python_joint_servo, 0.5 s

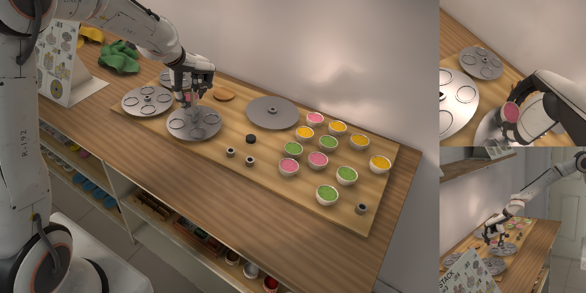R joints -18 21 107 -39 23 40, 684 178 934, 1 0 -100, 100 0 1, 46, tips 22 32 176, 33 99 178, 9 100 178, -15 60 79, -31 60 72. Torso joints 505. Base. Camera 55 -348 1514, 60 39 -70, 55 -83 1
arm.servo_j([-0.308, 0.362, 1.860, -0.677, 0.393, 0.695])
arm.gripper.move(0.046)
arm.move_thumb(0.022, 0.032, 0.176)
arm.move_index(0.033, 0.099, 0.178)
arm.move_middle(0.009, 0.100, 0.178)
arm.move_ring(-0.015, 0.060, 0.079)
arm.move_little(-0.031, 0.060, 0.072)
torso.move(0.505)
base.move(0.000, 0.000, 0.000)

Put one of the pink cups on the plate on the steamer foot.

arm.servo_j([-0.305, 0.366, 1.861, -0.680, 0.387, 0.699])
arm.gripper.move(0.031)
arm.move_thumb(0.022, 0.046, 0.173)
arm.move_index(0.033, 0.091, 0.176)
arm.move_middle(0.009, 0.092, 0.176)
arm.move_ring(-0.015, 0.061, 0.079)
